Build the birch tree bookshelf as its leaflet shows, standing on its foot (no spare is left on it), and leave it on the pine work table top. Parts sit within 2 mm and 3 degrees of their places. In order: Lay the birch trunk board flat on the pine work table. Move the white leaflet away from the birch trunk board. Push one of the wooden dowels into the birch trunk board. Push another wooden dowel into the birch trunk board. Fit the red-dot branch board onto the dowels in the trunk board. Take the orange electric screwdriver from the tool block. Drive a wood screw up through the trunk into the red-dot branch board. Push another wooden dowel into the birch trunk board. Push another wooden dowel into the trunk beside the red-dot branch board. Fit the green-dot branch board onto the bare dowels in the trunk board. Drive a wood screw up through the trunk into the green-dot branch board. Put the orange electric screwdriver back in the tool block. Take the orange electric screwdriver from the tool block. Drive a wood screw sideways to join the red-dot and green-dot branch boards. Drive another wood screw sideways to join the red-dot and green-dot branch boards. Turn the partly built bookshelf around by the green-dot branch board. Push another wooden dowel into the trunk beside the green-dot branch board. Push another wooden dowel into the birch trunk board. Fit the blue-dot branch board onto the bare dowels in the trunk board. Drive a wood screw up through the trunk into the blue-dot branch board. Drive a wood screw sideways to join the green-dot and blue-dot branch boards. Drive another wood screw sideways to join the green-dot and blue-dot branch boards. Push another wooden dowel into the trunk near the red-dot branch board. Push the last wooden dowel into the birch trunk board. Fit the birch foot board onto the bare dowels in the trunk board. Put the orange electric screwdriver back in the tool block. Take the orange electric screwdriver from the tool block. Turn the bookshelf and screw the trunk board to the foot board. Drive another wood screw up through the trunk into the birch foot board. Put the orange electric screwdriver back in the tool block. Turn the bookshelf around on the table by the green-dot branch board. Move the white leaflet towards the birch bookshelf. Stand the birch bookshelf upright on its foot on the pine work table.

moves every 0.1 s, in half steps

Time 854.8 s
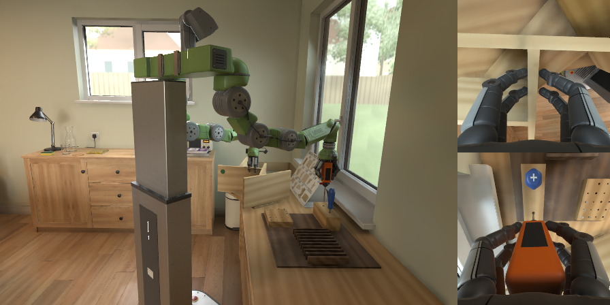C512 R628602577500600500400500497035t518475645i518526646m482526646r482475646e561547537 L541616658500600501476501403017t518516646i518484647m482484647r482517646e480550609

Lt500495500i500500499m500500499r500496500
Rt500535483i500449468m500448467 Lt500498500i500500499r500496500
Lt500501500r500496500
Lr500496501
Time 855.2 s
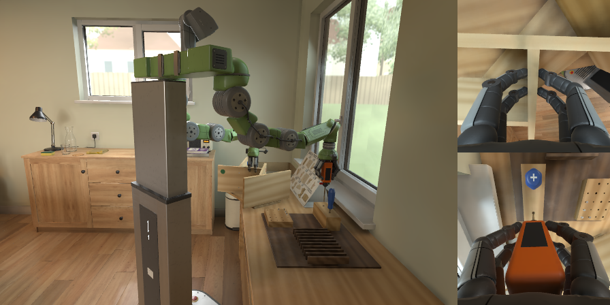C512 R628602576500600500400500497035t518475645i518526646m482526646r482475646e561547537 L541616657500600500476500403014t518513647i518484647m482483647r482513647e480550609

Lt500499500r500501500
Lt500484493i500521491m500521491r500480490
Lt500471483i500539476m500539476r500462474
Lt500464474i500549461m500549462r500452460
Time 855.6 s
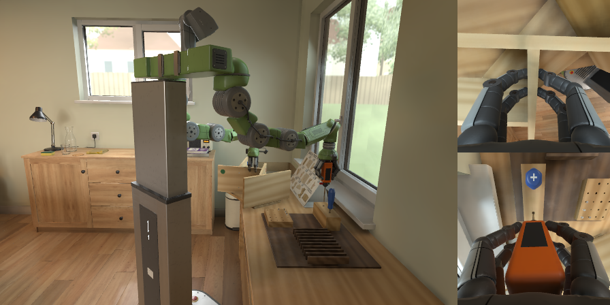C512 R628602577500600500400500497035t518475645i518526646m482526646r482475646e561547537 L541616657500600500476500403009t518510646i518486646m482486645r482510645e480550609

Lt500465475i500548462r500454461
Lt500466476m500547464r500455463
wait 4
L498492500
hold
hold
L498490498
L498486496
L498482496
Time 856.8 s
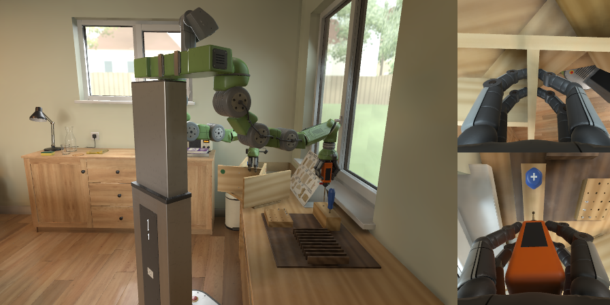C512 R628602577500600500400500497035t518475645i518526646m482526646r482475646e561547537 L541616657500600500476500403008t518510645i518486645m482486645r482510645e480550609

L496478496500502500500
L496474496502508500500
L496472494502516498500
L494472494502524498500
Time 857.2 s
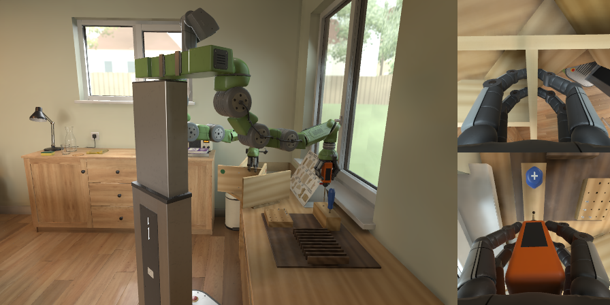C512 R628602577500600500400500497035t518475645i518526646m482526646r482475646e561547537 L541616657499600500469500405008t519510645i518486646m482487645r482511646e479550608

L494472494500532498500r500454462
L494472494500538498500
L494474494502540498500
L492476494502538498500
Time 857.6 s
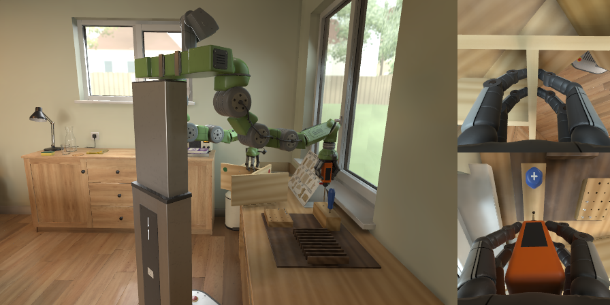C512 R628602577500600500400500497035t518475645i518526646m482526646r482475646e561547537 L540615656500600501445500417008t519510645i518486646m482487646r482510646e478552607

L490460494500538500500
L490460494500538500500
L492466496502538498500
L488480494500536498500
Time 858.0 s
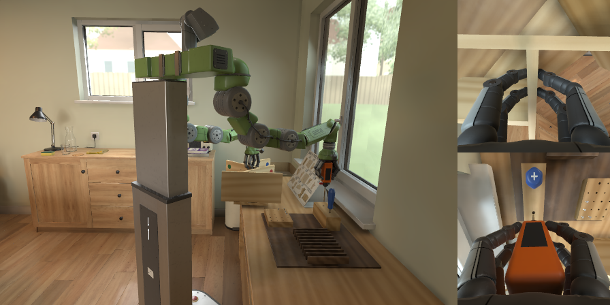C512 R628602577500600500400500497035t518475645i518526646m482526646r482475646e561547537 L539613655500600500424500435008t519510645i518486646m482486646r482510646e477552607

L490480496500536498500
L490478496502538500500
L490480496502538500500
L490478496502536498500
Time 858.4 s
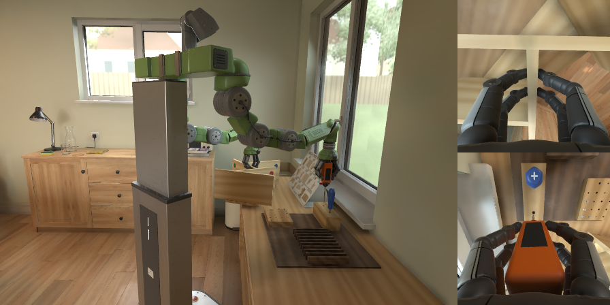C512 R628602577500600500400500497035t518475645i518526646m482526646r482475646e561547537 L537613655500600500409500458008t518510645i518486646m482486646r482510646e476554606

L490478496500536498500
L488478496500538500500
L490478498502538500500
L490478500502536498500
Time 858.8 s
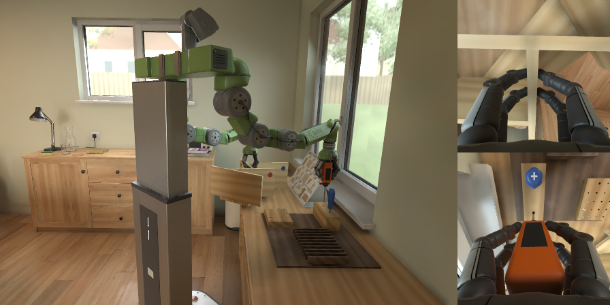C512 R628602577500600500400500497035t518475645i518526646m482526646r482475646e561547537 L536612655500600500402500481008t519510645i518486646m482486646r482510646e475555606

L490480500500536500500
L490480500500538500500
L490480500500536498500
L490478500500534498500
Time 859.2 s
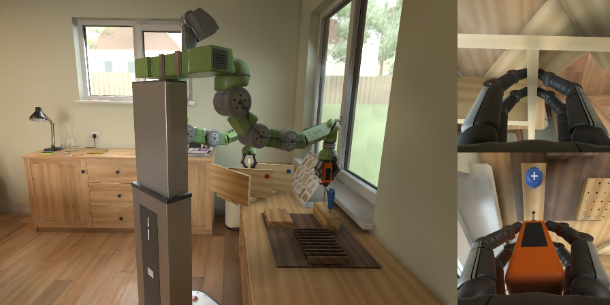C512 R628602577500600500400500497035t518475645i518526646m482526646r482475646e561547537 L535613656500600500401500511008t518510645i518486646m482486646r482510646e474557606

L492480500500532498500
L492484498502524500500
L494488496502514500500
L496488496500506498500
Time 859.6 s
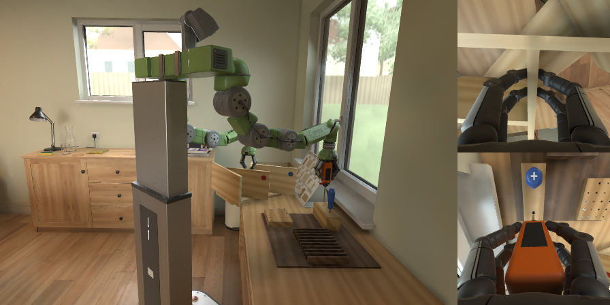C512 R628602577500600500400500497035t518475645i518526646m482526646r482475646e561547537 L534614656500600500404500527008t518510645i518486646m482486646r482510646e474558606

L496488498500502498500
L496488496
L496504496t500473484i500539475m500539475r500462474
Re506492504 Lt500490496i500515494m500515494r500485494e508506506
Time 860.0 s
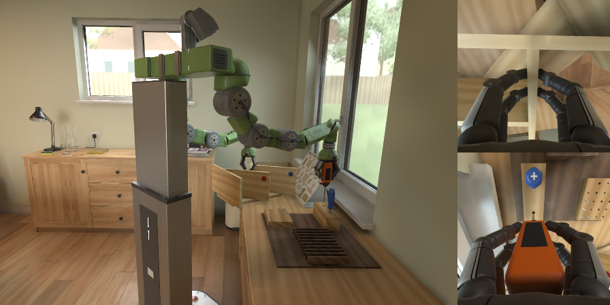C512 R628602577500600500400500497035t518475645i518526646m482526646r482475646e561547537 L534616657501600501404501527008t519510645i518486646m482486646r482510646e473559606

Lt500501500i500500501m500499500r500500501
Lt500501500i500499500m500499500r500501500
Lt500501499i500499499m500499499r500501499
Lt500501499i500498499m500498500r500501499
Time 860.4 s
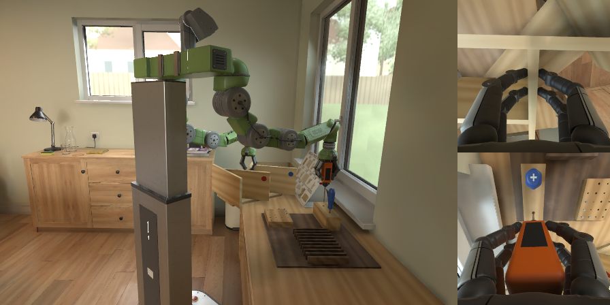C512 R628602577500600500400500497035t518475645i518526646m482526646r482475646e561547537 L534615657501600501404501527014t518513646i518484646m482484646r482513647e474559606

Lt500505500i500495500m500495500r500506499
Lt500510500i500491500m500492500r500511499
Lt500509501i500494500m500494500r500509500
L496500498i500497500m500497500
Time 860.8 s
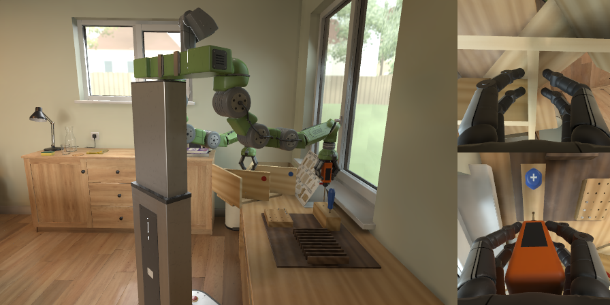C512 R628602577500600500400500497035t518475645i518526646m482526646r482475646e561547537 L534615656500600500404500527030t518522646i518477646m482477646r482522646e474559606

L496498498
L496490498
L496480498
L496470498
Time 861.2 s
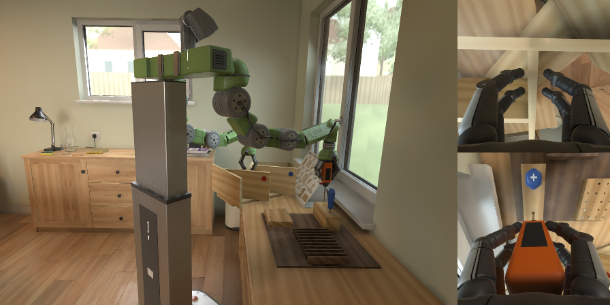C512 R628602577500600500400500497035t518475645i518526646m482526646r482475646e561547537 L534614656500600500404500527031t518523647i518477646m482477646r482523646e474559606

L498466500
L498468500
L496470500
L496478498
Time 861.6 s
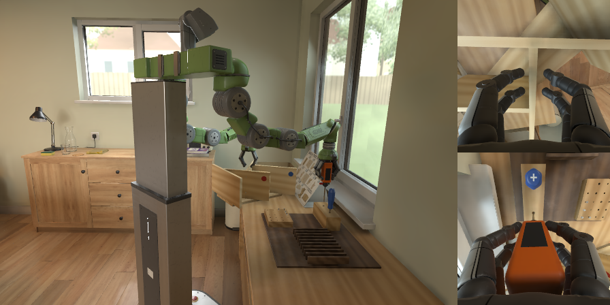C512 R628602577500600500400500497035t518475645i518526646m482526646r482475646e561547537 L534607656501600501404500527031t518523647i518477646m482477646r482523646e474556607

L496484498
Ri500449467r500550469
hold
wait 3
L498500500
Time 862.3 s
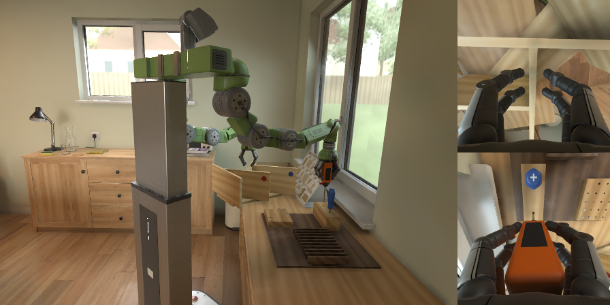C512 R628602577500600500400500497035t518475645i518526646m482526646r482475646e561547537 L534606656500600500404500527031t518523647i518477646m482477646r482523646e474555607

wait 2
L496498498
hold
R496492496500502500500 L494494500
R500480488500510500500 L486476512508502496500
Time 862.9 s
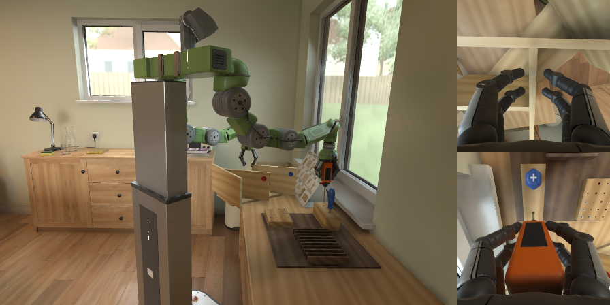C512 R628602576500600500400500498035t518475645i518526646m482526646r482475646e561547537 L534606656500600500404500527031t518523647i518477646m482477646r482523646e474555607

R508466478500518500500 L474458526516506492500
R514454466502526500500 L462438536524510488500
R518448458502532500500 L456426544530510488500
R522448452500536500500 L454420548532510486500
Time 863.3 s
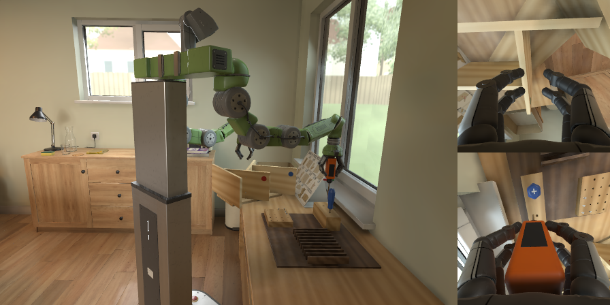C512 R631594570500600501401500515035t518475645i518526646m482526646r482475646e563543534 L527594664508598516406503533031t518523647i518477646m482477646r482523646e468558604

R528450452500536500500 L454420552532512486500
R528454448500536500500 L452420552532512486500
R528454444500536500500 L452420552532510486500
R524454440500536500500 L452420552532510486500
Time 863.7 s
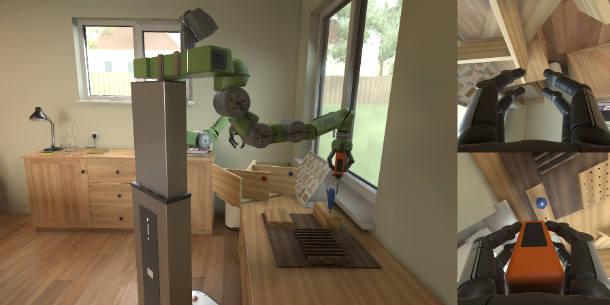C512 R638585559500600501409499541035t518475645i518526646m482526646r482475646e567536529 L518577675521590537409504541031t518523647i518477646m482477646r482523646e461560603

R520454438500536500500 L452420552532512486500
R516454438500536500500 L452420552532512486500
R514454440498536500500 L452420552532510486500
R510454442500536500500 L454426548530510486500
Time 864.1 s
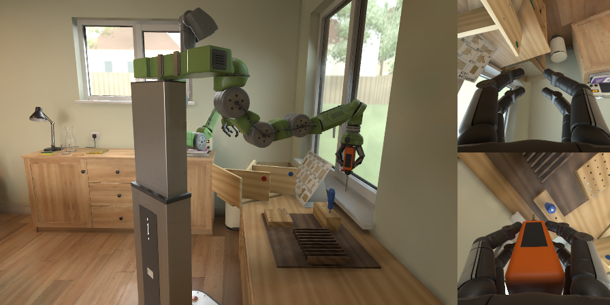C512 R643576546500600501423499564035t518475645i518526645m482526646r482475646e570529523 L509559687533577554413502550031t518523647i518477646m482477646r482523646e455562605

R508452444500536500500 L460434544528510488500
R504454444500536502500 L468450534522506490500
R504454446500536500500 L478466522514504494500
R504456448498534500500 L488482510508502496500
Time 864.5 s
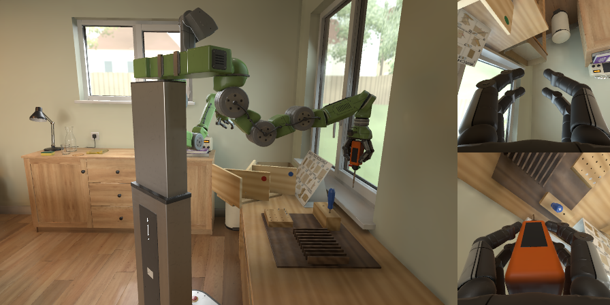C512 R645567535500600501442499582035t518475645i518526645m482526646r482475646e571522517 L503548695541565563416500555031t518523647i518477646m482477646r482523646e451563607

R502460452498530500500
R500468466500522500500
R498478476500514500500
hold
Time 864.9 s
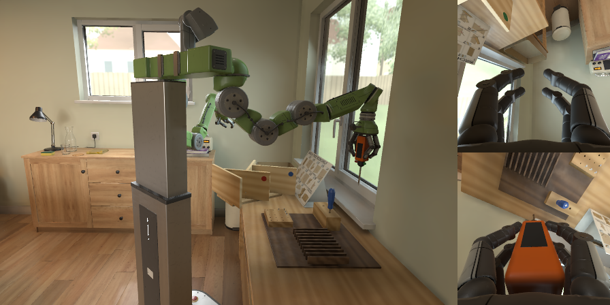C512 R646561527500600501457499590035t518475645i518526645m482526646r482475646e571516513 L503548695542564564416500555031t518523647i518477646m482477646r482523646e451563607

R496492498500502500500
hold
hold
B500501500
